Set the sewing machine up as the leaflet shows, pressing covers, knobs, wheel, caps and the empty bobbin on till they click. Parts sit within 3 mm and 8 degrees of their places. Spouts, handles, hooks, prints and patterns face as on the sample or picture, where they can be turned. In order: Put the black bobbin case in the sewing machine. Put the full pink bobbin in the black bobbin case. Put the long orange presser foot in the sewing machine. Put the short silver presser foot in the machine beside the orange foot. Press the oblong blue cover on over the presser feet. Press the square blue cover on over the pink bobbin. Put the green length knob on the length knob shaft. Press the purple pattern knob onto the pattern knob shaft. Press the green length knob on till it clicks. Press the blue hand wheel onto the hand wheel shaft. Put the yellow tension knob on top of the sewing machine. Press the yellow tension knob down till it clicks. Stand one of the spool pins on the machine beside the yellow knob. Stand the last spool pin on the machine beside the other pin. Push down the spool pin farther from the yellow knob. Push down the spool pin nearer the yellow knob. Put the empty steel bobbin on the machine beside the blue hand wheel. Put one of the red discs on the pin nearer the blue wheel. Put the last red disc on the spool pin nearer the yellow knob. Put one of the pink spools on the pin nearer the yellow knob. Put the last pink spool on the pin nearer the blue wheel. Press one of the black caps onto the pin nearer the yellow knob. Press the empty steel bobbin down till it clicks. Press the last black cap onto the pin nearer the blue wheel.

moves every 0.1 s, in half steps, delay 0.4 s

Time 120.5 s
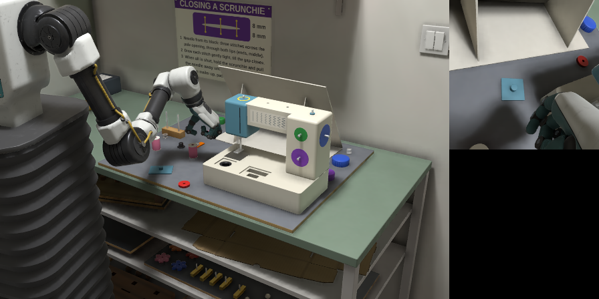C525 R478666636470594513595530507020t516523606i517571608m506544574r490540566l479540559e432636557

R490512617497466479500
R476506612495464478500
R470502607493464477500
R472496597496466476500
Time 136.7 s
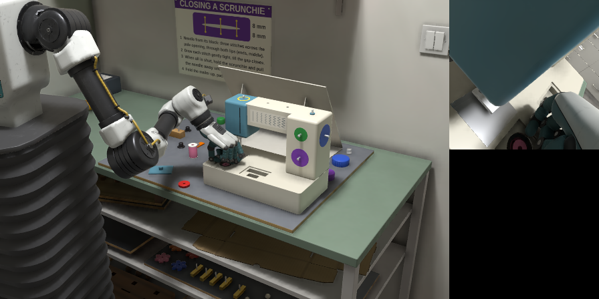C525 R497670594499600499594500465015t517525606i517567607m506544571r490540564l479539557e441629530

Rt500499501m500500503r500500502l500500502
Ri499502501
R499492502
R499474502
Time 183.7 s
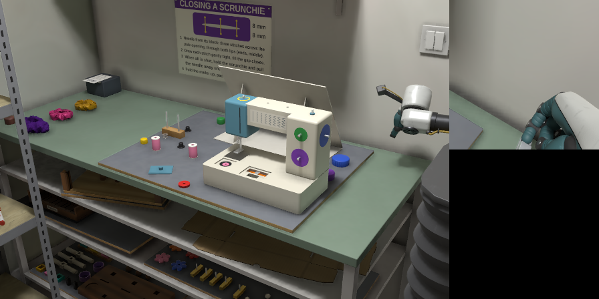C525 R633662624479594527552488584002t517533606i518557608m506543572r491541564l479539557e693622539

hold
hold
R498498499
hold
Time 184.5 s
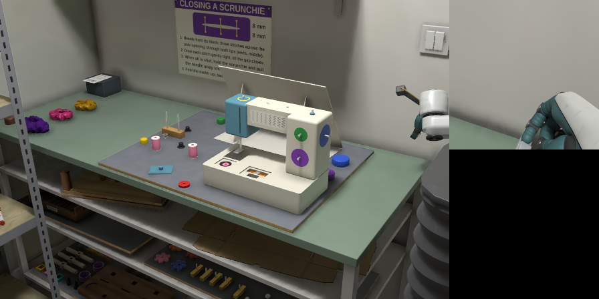C525 R646660616483592535566484574002t517533606i518557608m506543572r491541564l479539557e705615538

B496515492
B492529485
B489540479
B488545477
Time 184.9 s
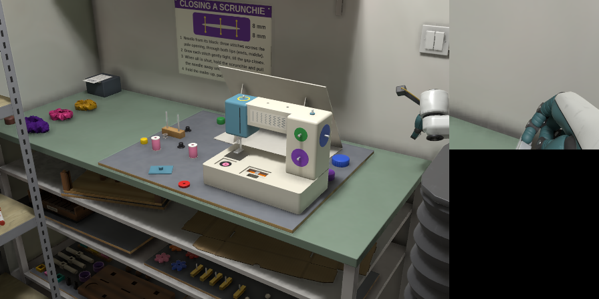C525 R646660616483592535566484574002t517533606i518557608m506543572r491541564l479539557e705614538

R497494492502500501500 B488543477
B490535481
B494521489
B500510495
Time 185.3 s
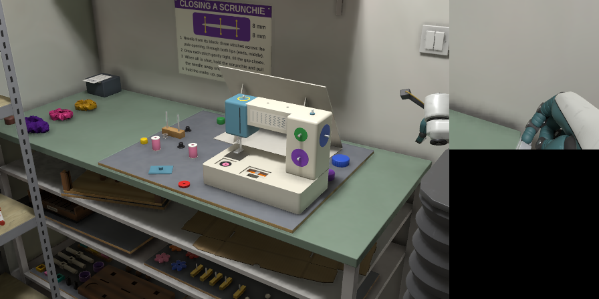C525 R648660607485593535569485571002t517533606i518557608m506543572r491541564l479539557e704615525

B506510494
B512521487
B519536480
B524547475
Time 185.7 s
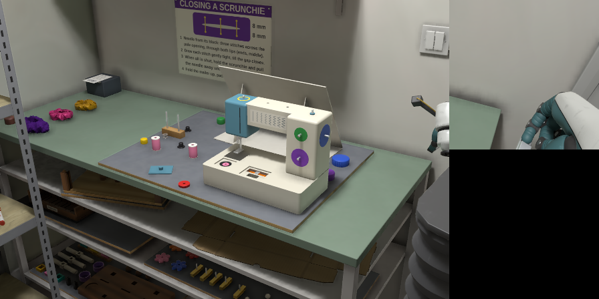C525 R650659589486592537572484567002t517533606i518557608m506543572r491541564l479539557e702614507

B527554471
B529558469
B530557469
B527551472
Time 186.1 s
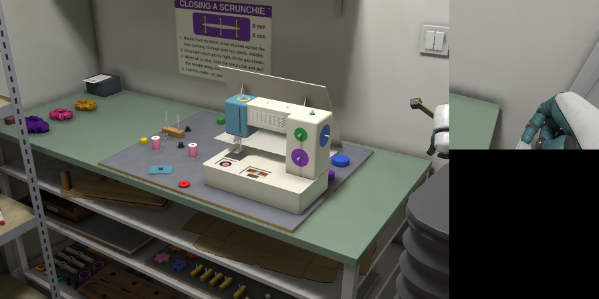C525 R649661588487592536575485565002t517533606i518557608m506543572r491541564l479539557e696615501

B522543476
B517533482
B510519489
B504507496
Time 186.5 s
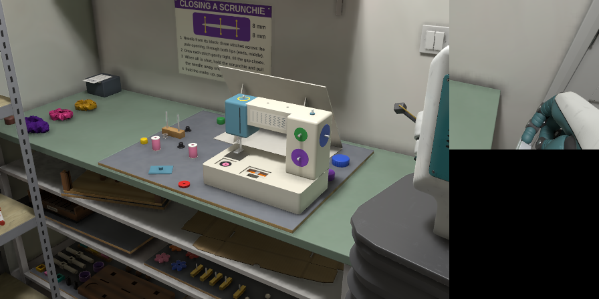C525 R635659574491592538580484558002t517533606i518557608m506543572r491541564l479539557e677615485

B502503498
B504506497
B508511493
B512516491
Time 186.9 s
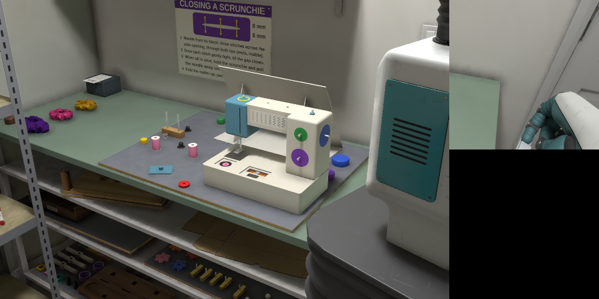C525 R627660568493592538583484554002t517533606i518557608m506543572r491541564l479539557e665614477

B515521488
B518526486
B521529483
B524533481
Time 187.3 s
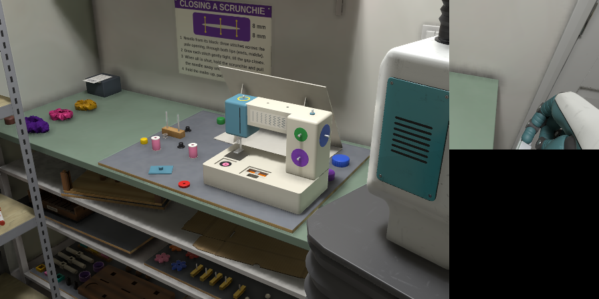C525 R628660568492592538583485553002t517533606i518557608m506543572r491541564l479539557e663614476

B526536479
B529539477
B532542474
B534546472
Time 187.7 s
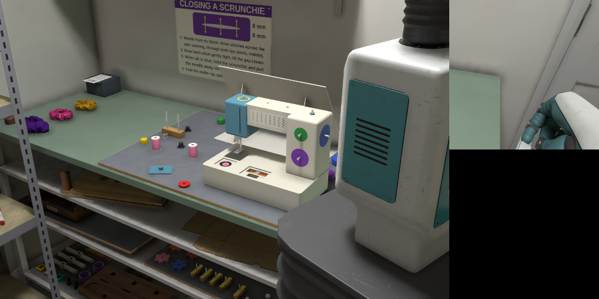C525 R620660564494592538585484550002t517533606i518557608m506543572r491541564l479539557e652615471

B536549471
B538551470
B540553468
B542556466
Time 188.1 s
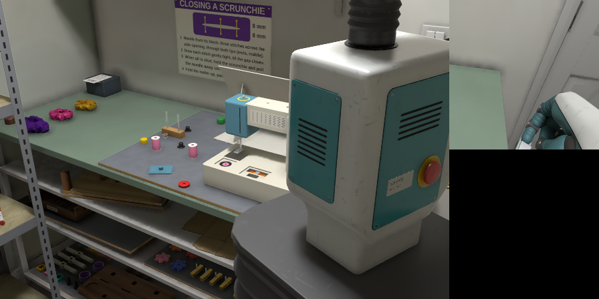C525 R610660560497592539588485544002t517533606i518557608m506543572r491541564l479539557e636615465

B544559465
B545560465
B546561464
B547561463
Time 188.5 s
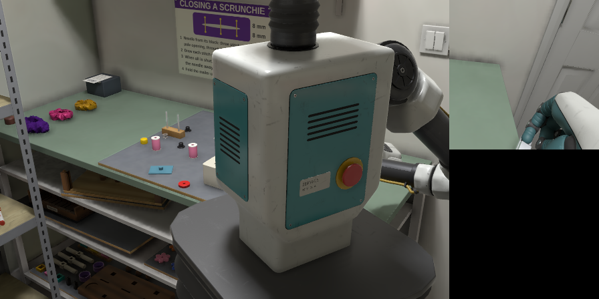C525 R596660556500592539592484536002t517533606i518557608m506543572r491541564l479539557e614614459

B548563462
B547563462
B548564462
B548564462
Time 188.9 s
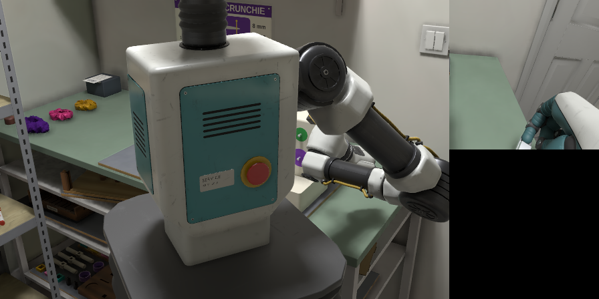C525 R579660552504592539595484527002t517533606i518557608m506543572r491541564l479539557e587615454

B548563463
B547562463
B547561463
B545559464
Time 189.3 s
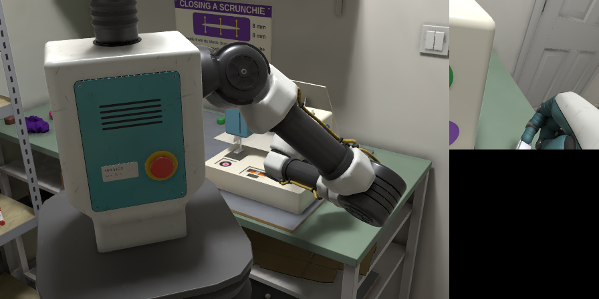C525 R559660550509592538598485515002t517533606i518557608m506543572r491541564l479539557e551614451

B544558465
B542557466
B541555467
B539552469
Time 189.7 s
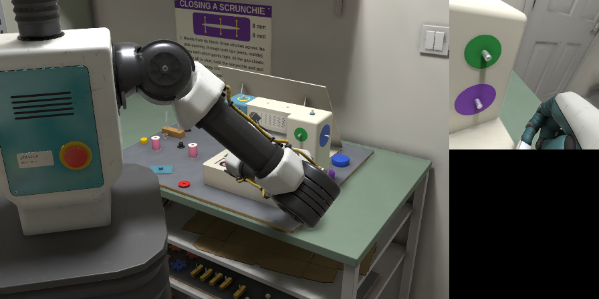C525 R542660550512592537599484506002t517533606i518557608m506543572r491541564l479539557e529614453

B537550470
B536548472
B533544474
B530541476
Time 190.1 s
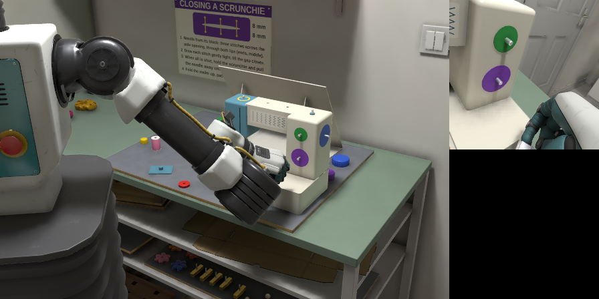C525 R524660552516592535599484495002t517533606i518557608m506543572r491541564l479539557e498614457

B527538477
B525534480
B522529483
B519526485
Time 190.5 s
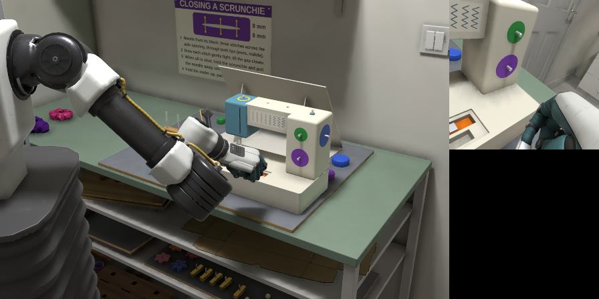C525 R512660555519592534598484488002t517533606i518557608m506543572r491541564l479539557e482614461

B516522487
B513518489
B509513492
B506509494
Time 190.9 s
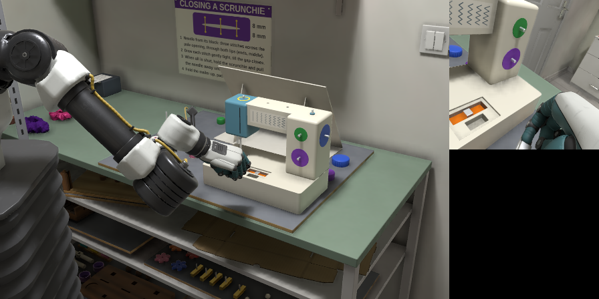C525 R502660557521592533597484482002t517533606i518557608m506543572r491541564l479539557e467614465

B503505497
hold
hold
hold
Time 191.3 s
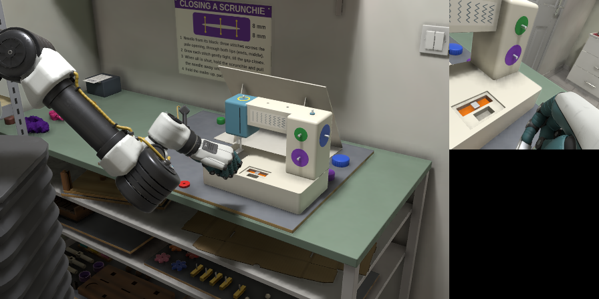C525 R497660559522592532597484479002t517533606i518557608m506543572r491541564l479539557e459614468

hold
hold
hold
hold
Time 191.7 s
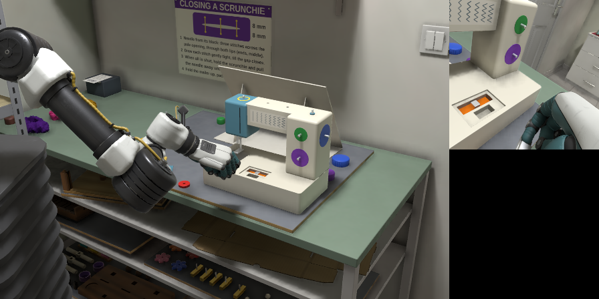C525 R497660559522592532596484479002t517533606i518557608m506543572r491541564l479539557e457614469

hold
hold
hold
hold
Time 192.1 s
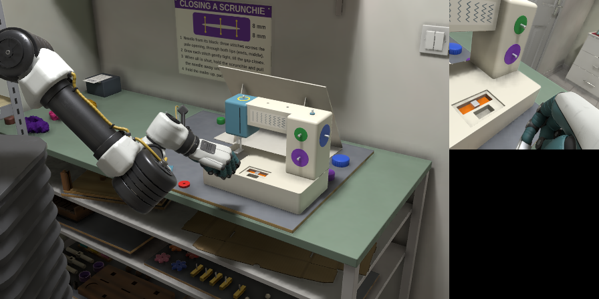C525 R496660559522592532596484479002t517533606i518557608m506543572r491541564l479539557e457614468

hold
hold
hold
hold
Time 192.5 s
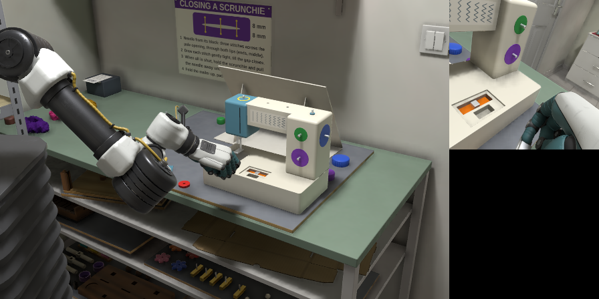C525 R497660559522592532596484479002t517533606i518557608m506543572r491541564l479539557e457614468

R512498512500508500500
R529500527499516502500
R553506547497526507500
R571512562493530514500
R575512566490532522500
R567506560489528524500
R550498545490522522500
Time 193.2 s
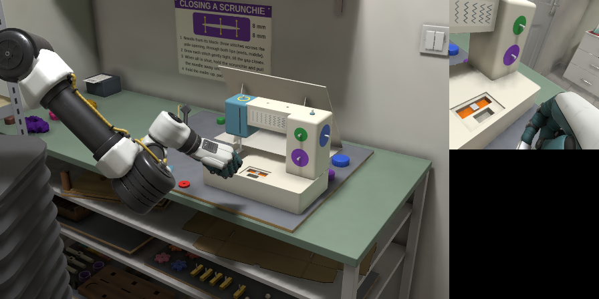C525 R499660561523592531596485474002t517533606i518557608m506543572r491541564l479539557e456617472

R531496528492516516500
R513494510
hold
hold
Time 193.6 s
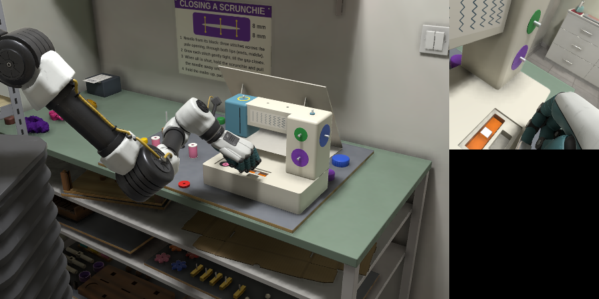C525 R512663572516596522590494457002t517533606i518557608m506543572r491541564l479539557e453622495

R498496499
hold
hold
R498512499499504502500
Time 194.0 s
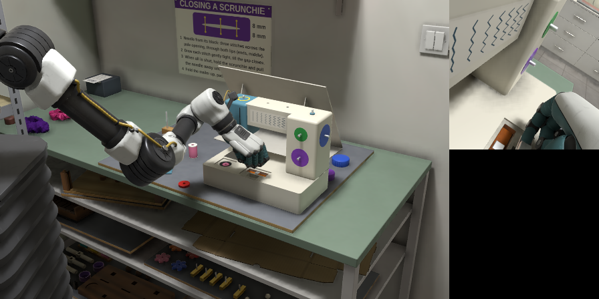C525 R516663575511598518587499451002t517533606i518557608m506543572r491541564l479539557e453621506

R499528497501506503500
R500534496501508503500
R499526497
R498518499
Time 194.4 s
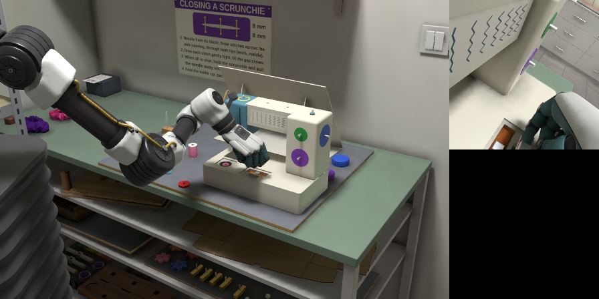C525 R516662575511598518587499451002t517533606i518557608m506543572r491541564l479539557e453621506

R496516498
Ri500499500
R498502499t500499500i500501500
Rt500496502i500503500
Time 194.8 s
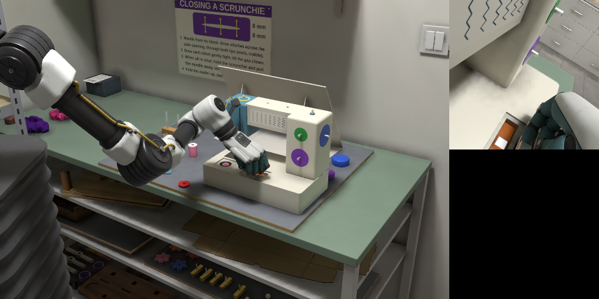C525 R517668575510598517585501447002t517533606i518557608m506543572r491541564l479539557e451622508

Rt500494501i500505499
Rt500495500i499508500m500500501r500500501l500500501
Ri499506500m500500502r500500502l500500502
Rt500500499i499503500
